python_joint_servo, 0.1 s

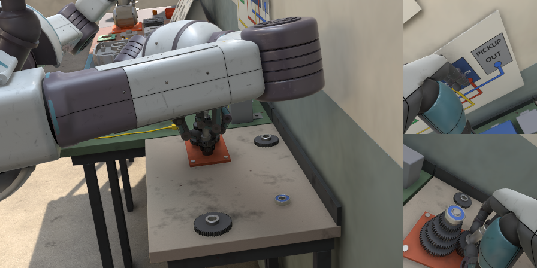R joints 130 -2 -99 122 -124 105 -50, 500 235 47, 7 4 -100, 99 -13 6, 9, tips 24 39 133, 27 82 136, 9 56 78. L joints 84 77 -6 110 79 -98 21, 625 532 335, 0 0 -100, -100 0 0, 119, tips 21 13 152, 30 -130 154, 6 -130 154. Torso joints 281. Camera 343 -939 563, 12 91 -39, 98 -16 -9
right.servo_j([2.267, -0.028, -1.722, 2.123, -2.159, 1.840, -0.881])
right.gripper.move(0.009)
right.move_thumb(0.024, 0.039, 0.133)
right.move_index(0.027, 0.082, 0.136)
right.move_middle(0.009, 0.056, 0.078)
left.servo_j([1.459, 1.338, -0.112, 1.913, 1.379, -1.718, 0.362])
left.gripper.move(0.119)
left.move_thumb(0.021, 0.013, 0.152)
left.move_index(0.030, -0.130, 0.154)
left.move_middle(0.006, -0.130, 0.154)
torso.move(0.281)

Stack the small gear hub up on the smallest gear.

right.servo_j([2.269, -0.028, -1.721, 2.122, -2.155, 1.840, -0.883])
right.gripper.move(0.018)
right.move_thumb(0.024, 0.030, 0.134)
right.move_index(0.026, 0.089, 0.136)
right.move_middle(0.009, 0.054, 0.082)
